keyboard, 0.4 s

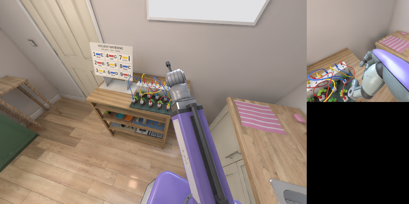R 124 413 526, -33 76 56, 92 12 38, 20, tips 16 20 105, 17 75 105, 6 36 87, -9 31 78, -18 32 70. Base. Head 25 48. Camera 1678, 0 74 67, 100 0 0

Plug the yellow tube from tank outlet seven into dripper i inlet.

esc
